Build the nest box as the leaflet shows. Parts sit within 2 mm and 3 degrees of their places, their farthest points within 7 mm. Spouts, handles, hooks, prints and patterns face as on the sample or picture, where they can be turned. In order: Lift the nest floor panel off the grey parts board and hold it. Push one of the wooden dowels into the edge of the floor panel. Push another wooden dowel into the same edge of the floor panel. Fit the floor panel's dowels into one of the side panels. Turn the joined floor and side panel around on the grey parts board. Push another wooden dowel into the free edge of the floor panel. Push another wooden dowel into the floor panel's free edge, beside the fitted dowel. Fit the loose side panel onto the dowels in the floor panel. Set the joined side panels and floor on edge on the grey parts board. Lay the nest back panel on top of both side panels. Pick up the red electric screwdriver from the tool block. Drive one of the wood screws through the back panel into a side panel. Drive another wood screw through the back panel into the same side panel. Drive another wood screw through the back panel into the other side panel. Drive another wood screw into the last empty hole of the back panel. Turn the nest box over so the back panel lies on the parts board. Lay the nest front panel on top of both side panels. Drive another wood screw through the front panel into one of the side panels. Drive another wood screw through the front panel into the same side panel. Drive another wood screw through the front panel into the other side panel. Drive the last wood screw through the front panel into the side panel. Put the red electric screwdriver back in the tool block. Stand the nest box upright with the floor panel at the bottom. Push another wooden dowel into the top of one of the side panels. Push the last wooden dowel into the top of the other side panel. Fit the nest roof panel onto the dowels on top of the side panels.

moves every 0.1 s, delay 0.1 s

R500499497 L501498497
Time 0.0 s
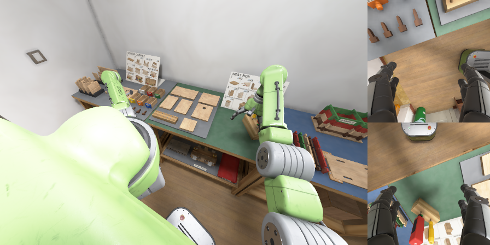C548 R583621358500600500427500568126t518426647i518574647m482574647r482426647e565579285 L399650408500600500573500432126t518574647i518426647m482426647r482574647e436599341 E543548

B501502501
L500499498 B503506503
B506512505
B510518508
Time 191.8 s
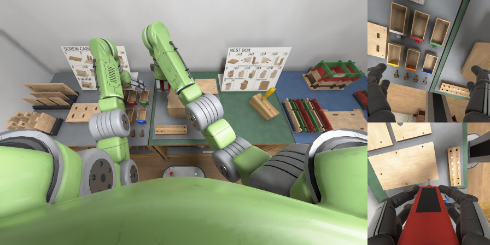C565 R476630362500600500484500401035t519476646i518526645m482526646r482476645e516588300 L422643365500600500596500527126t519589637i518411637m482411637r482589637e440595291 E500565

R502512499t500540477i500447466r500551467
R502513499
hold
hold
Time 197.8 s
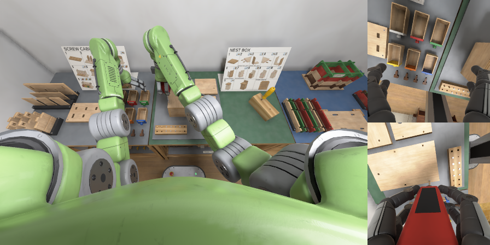C565 R476633363501600500485500401034t519476646i518526645m482527646r482476645e516590300 L422643365500600500596500527126t519589637i518411637m482411637r482589637e440595291 E500565

R502495498
R503489497
R506484491
R510484482501501500500
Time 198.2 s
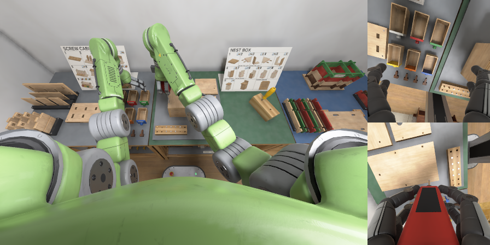C565 R477630361501600500484500401034t520476646i518526645m482526646r482476645e517589298 L422643364500600500596500527126t519589637i518411637m482411637r482589637e441595290 E500565

R515489471
R518495464500501499500
R520505461
R520514461499501499500
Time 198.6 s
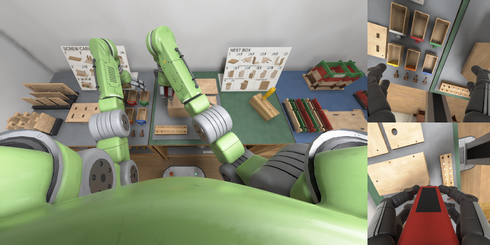C565 R483627349501600501483501402034t520476646i518526645m482526646r482476645e522589289 L422643364500600500596500527126t519589637i518411637m482411637r482589637e441595290 E500565

R518524463
R517531466
R516532472
R513530478
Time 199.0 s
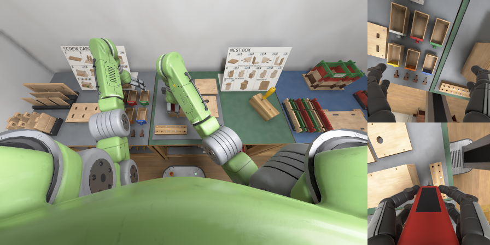C565 R491639334501600501482501402034t520476646i518526645m482526646r482476645e531599275 L422643365500600500596500527126t519589637i518411637m482411637r482589637e440595290 E500565

R509525485
R505518492
R502510496
R501505498
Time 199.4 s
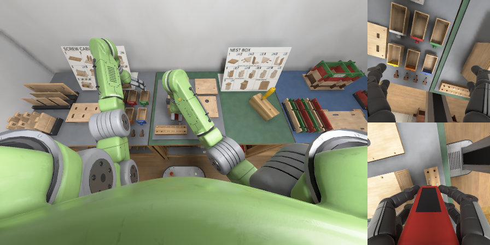C565 R494648330502600500482500402034t520476646i518526645m482526646r482476645e535607269 L422643365500600500596500527126t519589637i518411637m482411637r482589637e440595291 E500565

Re499507502 Le500499501
hold
hold
hold
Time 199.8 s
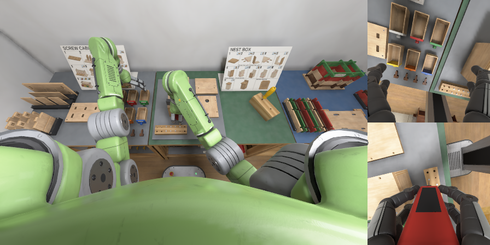C565 R494649329502600500482500402034t520476646i518526645m482526646r482476645e535609268 L422642365500600500596500527126t519589637i518411637m482411637r482589637e440593290 E500565

R501499499
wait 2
R501501499
R501503499
R501505499500499501500
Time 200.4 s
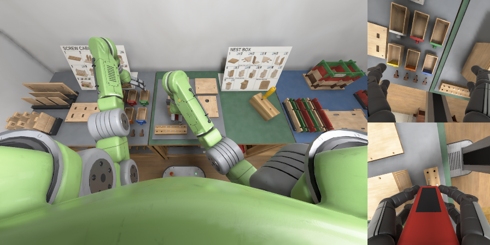C565 R494649329502600500482500402034t520476646i518526645m482526646r482476645e535609269 L422642365500600500596500527126t519589637i518411637m482411637r482589637e440593290 E500565

R501507498
R501507498501499501500
R501506499
R501505499
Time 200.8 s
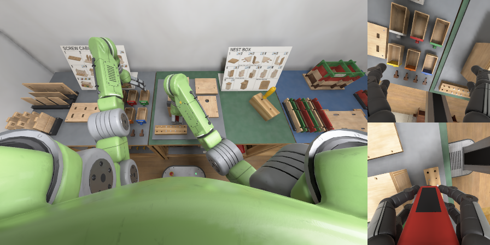C565 R494653329501600501483501401034t520476646i518526645m482526646r482476645e536612268 L422642365500600500596500527126t519589637i518411637m482411637r482589637e440593290 E500565

R501504499
R501503499
hold
hold
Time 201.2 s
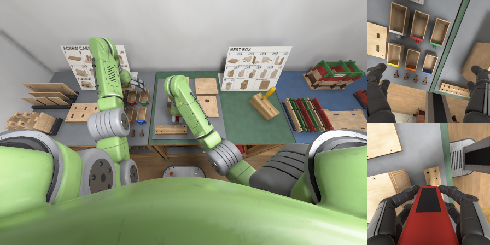C565 R494654330500600501484501401034t520476646i518526645m482526646r482476645e536613268 L422642365500600500596500527126t519589637i518411637m482411637r482589637e440593291 E500565

hold
hold
hold
hold
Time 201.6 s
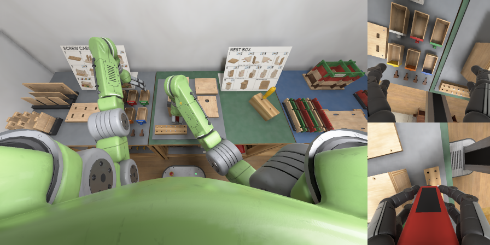C565 R494654330500600501484501401034t520476646i518526645m482526646r482476645e536613268 L422642365500600500596500527126t519589637i518411637m482411637r482589637e440593291 E500565

hold
hold
hold
R501501498
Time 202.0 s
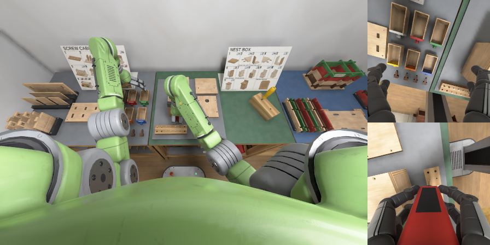C565 R494654330500600501484501401034t520476646i518526645m482526646r482476645e536613268 L422642365500600500596500527126t519589637i518411637m482411637r482589637e440593291 E500565

R501499498
R501495499
R501489499
R500482500
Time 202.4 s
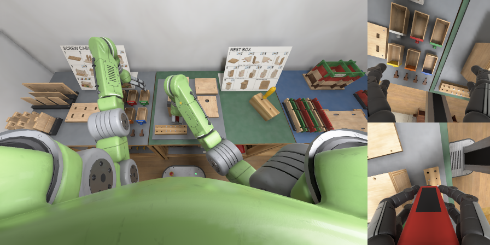C565 R494653329500600501484501401034t520476646i518526645m482526646r482476645e536613268 L422642365500600500596500527126t519589637i518411637m482411637r482589637e440593290 E500565

R498477501
R494471505
R490467509
R484463515
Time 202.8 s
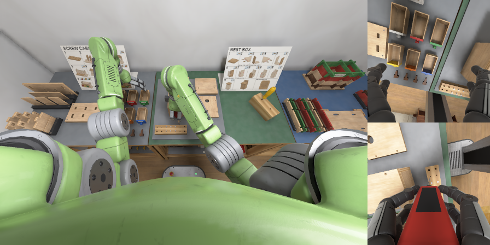C565 R492642331500600501484501401034t520476646i518526645m482526646r482476645e534606270 L422642365500600500596500527126t519589637i518411637m482411637r482589637e440593291 E500565

R481461519
R481459523
R482460525
R486466529
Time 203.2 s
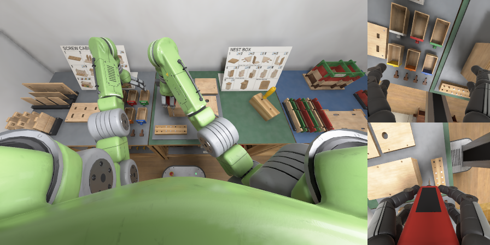C565 R484626341501600500484500401034t520476646i518526645m482526646r482476645e527592280 L422642365500600500596500527126t519589637i518411637m482411637r482589637e441593290 E500565

R490474535
R493484541e485479535
R495493546
R497499549
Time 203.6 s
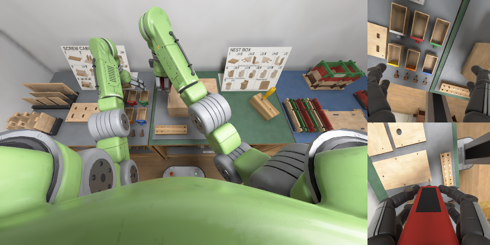C565 R479618357501600500484500401034t520476646i518526645m482526646r482476645e519581294 L422643364500600500596500527126t519589637i518411637m482411637r482589637e441594290 E500565

R498502549
R498504545
R498505540
R498506531
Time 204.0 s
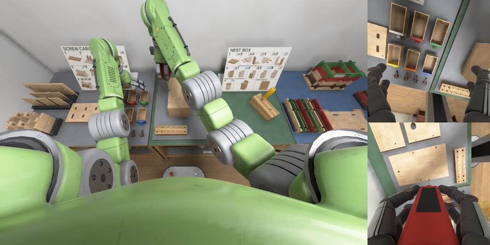C565 R477620377501600499484499401034t520476646i518526645m482526646r482476645e514576310 L422643364500600500596500527126t519589637i518411637m482411637r482589637e441594289 E500565

R499505521
R500504512
R500503505
Rt499540478r500551466
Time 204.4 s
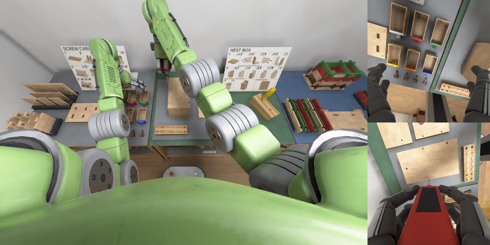C565 R476622386501600500484500401034t520476646i518526645m482526646r482476645e512571318 L422643364500600500596500527126t519589637i518411637m482411637r482589637e441594289 E500565

hold
hold
hold
hold
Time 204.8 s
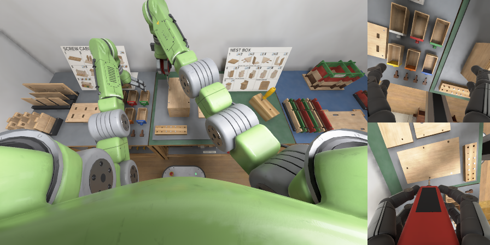C565 R475623387500600501484501401034t519476646i518526645m482526646r482476645e512571319 L422643364500600500596500527126t519589637i518411637m482411637r482589637e441594290 E500565

R502498498
hold
R503499497
R503501496
R503504496
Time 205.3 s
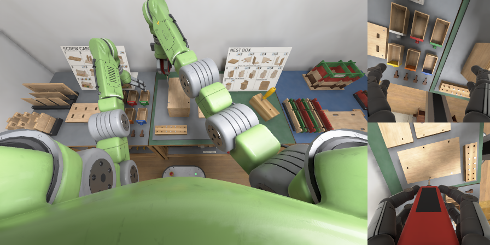C565 R476623387500600501484501401034t519476646i518526645m482526646r482476645e512572318 L422643364500600500596500527126t519589637i518411637m482411637r482589637e441594289 E500565

R503506497500499500500
R502506497
R502506497500500500500
R502506497
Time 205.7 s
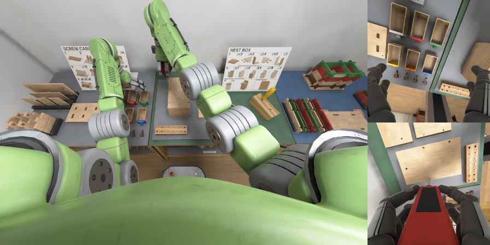C565 R476626387501600500484501401034t519476646i518526645m482526646r482476645e512574318 L422643364500600500596500527126t519589637i518411637m482411637r482589637e441594290 E500565

R502506498
R502504498
R502503497
hold
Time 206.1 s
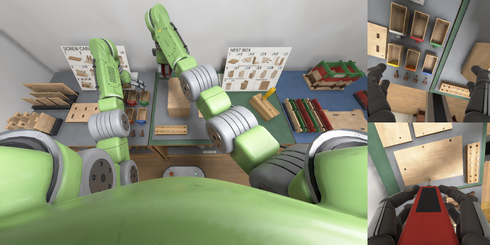C565 R476629387501600500484500401034t519476646i518526645m482526646r482476645e512576318 L422643364500600500596500527126t519589637i518411637m482411637r482589637e441594290 E500565

hold
R501500498
hold
hold
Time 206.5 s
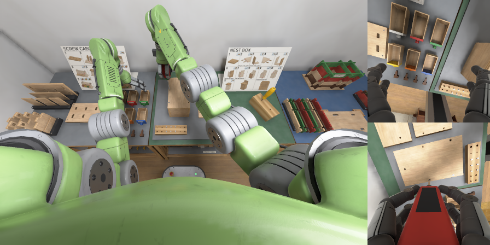C565 R476629387501600501484501401034t519476646i518526645m482526646r482476645e512576318 L422643364500600500596500527126t519589637i518411637m482411637r482589637e441594290 E500565

hold
hold
R502502498
R502504498
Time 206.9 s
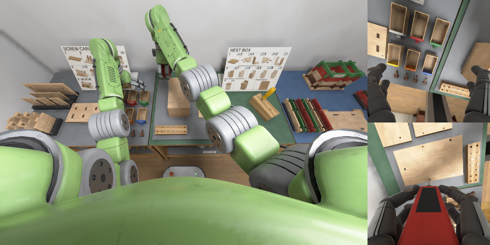C565 R476629387501600500484500401034t519476646i518526645m482526646r482476645e512576318 L422643364500600500596500527126t519589637i518411637m482411637r482589637e441594290 E500565

R502507498
R502509498
R503511498
R503512499
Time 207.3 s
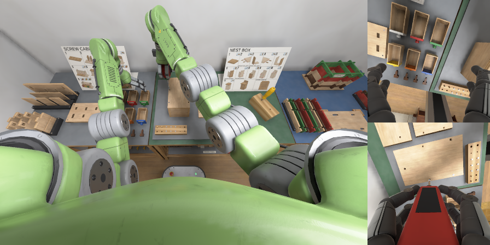C565 R475629387500600501484501401034t519476646i518526645m482526646r482476645e512576319 L422643365500600500596500527126t519589637i518411637m482411637r482589637e440594291 E500565

hold
R502512499
R502512499
hold
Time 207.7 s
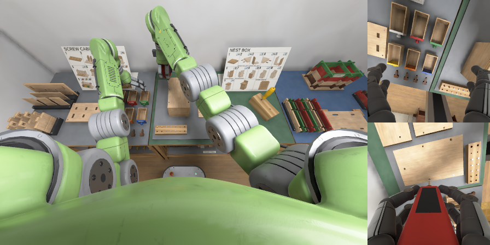C565 R476630388500600501484501401034t519476646i518526645m482526646r482476645e512576320 L422643365500600500596500527126t519589637i518411637m482411637r482589637e440594291 E500565

R502512498
R502513498
hold
hold
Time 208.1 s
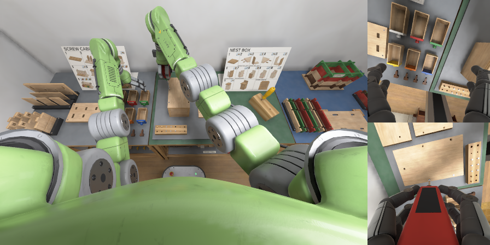C565 R475630388500600501485501401034t519476646i518526645m482526646r482476645e512576320 L422643365500600500596500527126t519589637i518411637m482411637r482589637e440594291 E500565

R502512499
R502512499
R503512499
R503512499
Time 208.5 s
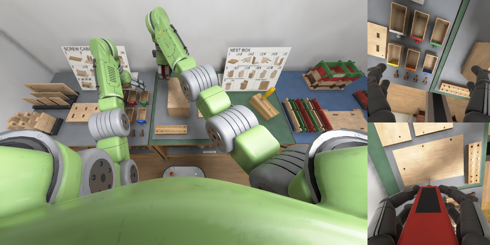C565 R475631388501600501485501401034t519476646i518526645m482526646r482476645e512576320 L422643365500600500596500527126t519589637i518411637m482411637r482589637e440594291 E500565

R502513499
hold
hold
hold
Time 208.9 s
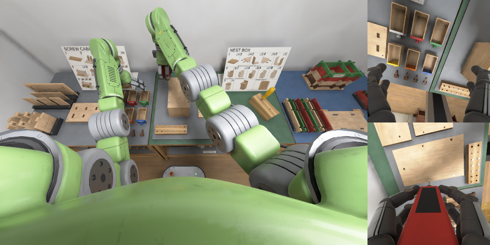C565 R476631388500600500485501401034t519476646i518526645m482526646r482476645e512576320 L422643365500600501596500527126t519589637i518411637m482411637r482589637e440594291 E500565

hold
R502512498
R502512498
R502512499
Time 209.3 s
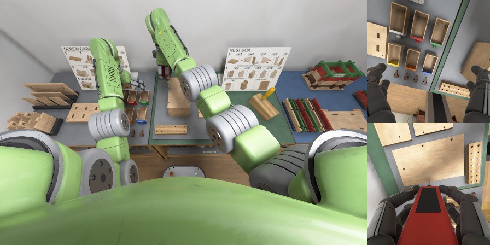C565 R476631388501600500485501401034t519476646i518526645m482526646r482476645e512577320 L422643365500600500596500527126t519589637i518411637m482411637r482589637e440594291 E500565

R502512499
R503513499
hold
hold
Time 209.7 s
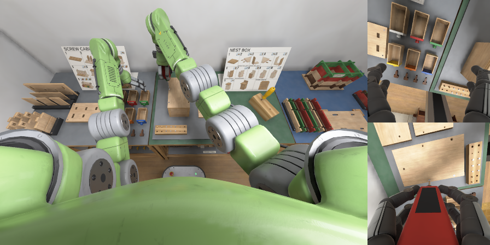C565 R476632388501600501485501401034t519476646i518526645m482526646r482476645e512577320 L422643365500600500596500527126t519589637i518411637m482411637r482589637e440594291 E500565

hold
R502512499
hold
R502512498
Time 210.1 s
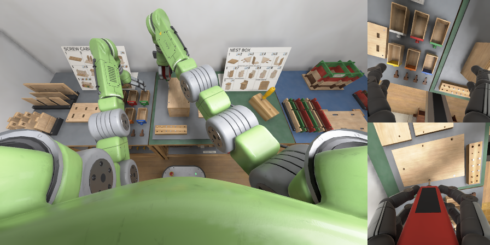C565 R476632388500600500485501401034t519476646i518526645m482526646r482476645e512577320 L422643365500600500596500527126t519589637i518411637m482411637r482589637e440594291 E500565

hold
R502513499
hold
hold
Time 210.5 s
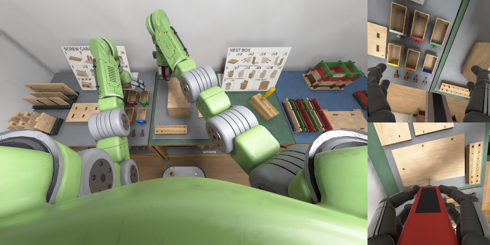C565 R475632388500600501485501401034t519476646i518526645m482526646r482476645e512577320 L422643365500600500596500527126t519589637i518411637m482411637r482589637e440594291 E500565

hold
hold
hold
R503513498
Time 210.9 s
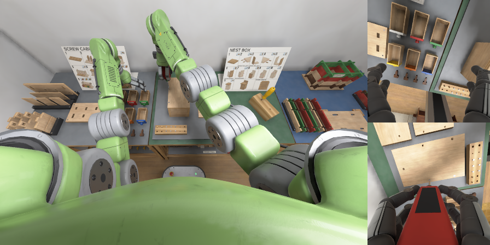C565 R475632388501600501485501401034t519476646i518526645m482526646r482476645e511577320 L422643365500600500596500527126t519589637i518411637m482411637r482589637e440594291 E500565

hold
hold
R502513499
hold
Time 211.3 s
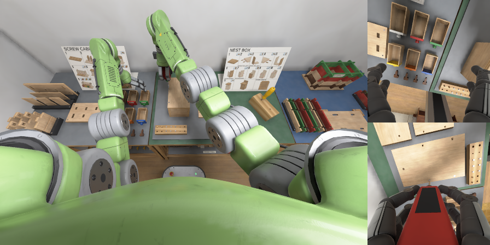C565 R476633388500600501485501401034t519476646i518526645m482526646r482476645e512578320 L422643365500600501596500527126t519589637i518411637m482411637r482589637e440594291 E500565

hold
R502513499
hold
hold
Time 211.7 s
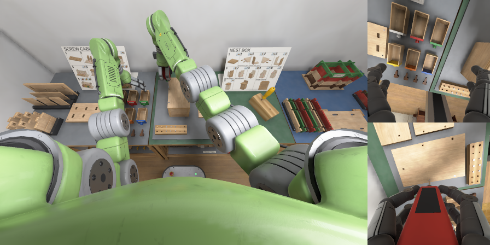C565 R475633388500600501485501401034t519476646i518526645m482526646r482476645e512577320 L422643365500600500596500527126t519589637i518411637m482411637r482589637e440594291 E500565

hold
hold
hold
R502513498
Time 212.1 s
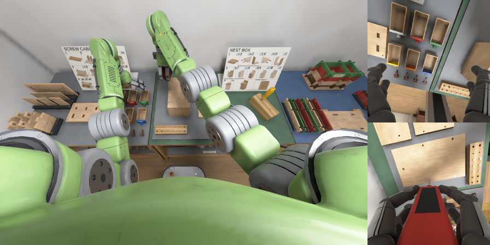C565 R475633388501600501486501401034t519476646i518526645m482527646r482477645e511577320 L422643365500600500596500527126t519589637i518411637m482411637r482589637e440594291 E500565

hold
hold
hold
hold
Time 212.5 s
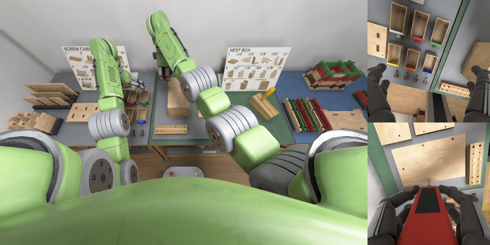C565 R475633388501600501486501401034t519476646i518526645m482527646r482477645e511578320 L422643365500600501596500527126t519589637i518411637m482411637r482589637e440594291 E500565

hold
hold
hold
R503512499
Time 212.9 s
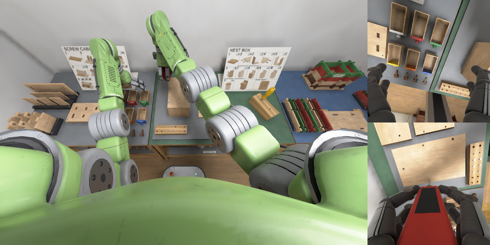C565 R475633388501600501486501401034t519475646i518526645m482527646r482477645e511578320 L422643365500600500596500527126t519589637i518411637m482411637r482589637e440594291 E500565

R503510499
R502506499
R502501498
R502495498
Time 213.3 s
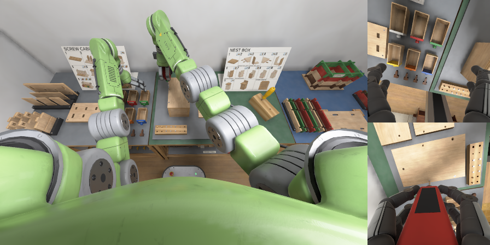C565 R476633387501600500486500401034t519476646i518526645m482527646r482476645e512577320 L422643365500600500596500527126t519589637i518411637m482411637r482589637e440594291 E500565

R502488495
R504484487
R505484477
R507488464500501500500
